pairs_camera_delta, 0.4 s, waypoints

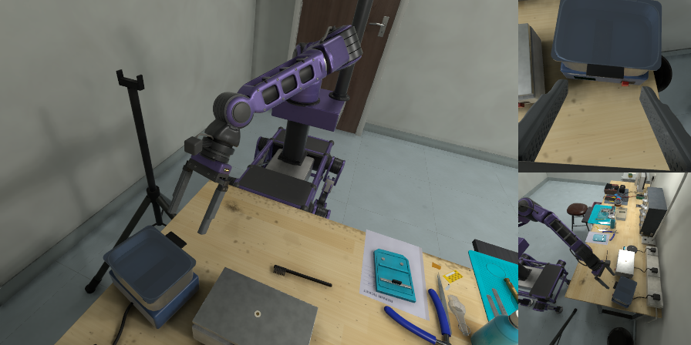R -150 95 570, -40 91 9, -81 -40 43, 80. Camera 572, 8 -79 -61

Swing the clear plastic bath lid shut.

position x=+30 y=-59 z=+3 rotation rx=+0.2 ry=+0.1 rz=+0.0
